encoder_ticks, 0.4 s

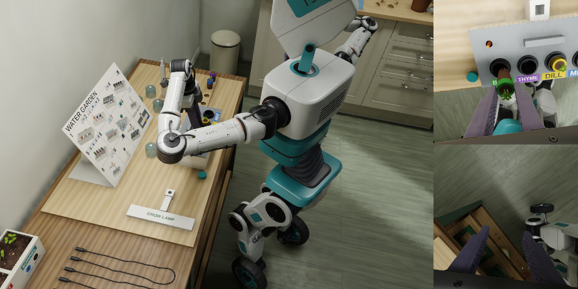R joints 127 83 -106 135 -72 101 -22, 290 -321 191, 0 0 -100, -97 25 0, 58. L joints 86 71 -70 123 -66 106 -91, 304 273 183, -22 -14 -97, 52 -85 0, 29. Torso joints 329. Base. Camera -416 1030 1148, 45 -54 -71, -73 -68 6
3491,2987,845,3584,1231,3202,1800,58,3032,2850,1257,3443,1297,3251,1011,29,329,0,0,2048

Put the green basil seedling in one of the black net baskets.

3492,2987,846,3585,1231,3202,1801,58,3026,2862,1257,3448,1297,3258,990,27,329,0,0,2048
